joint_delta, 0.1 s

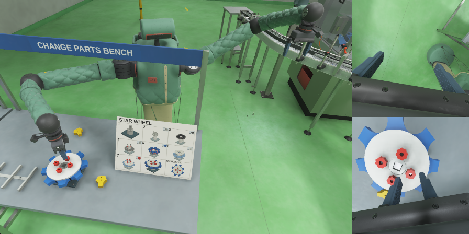R joints 92 76 -85 109 -87 96 102, 679 -515 146, 0 0 -100, -93 -36 0, 38. L joints 35 119 -11 98 119 -112 2, 418 738 515, 0 0 -100, 0 -100 0, 110. Torso joints 582. Base. Camera 1390 -73 970, -74 12 -66, 14 99 3

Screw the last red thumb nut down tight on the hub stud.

R501499501499501503500500 B500500500
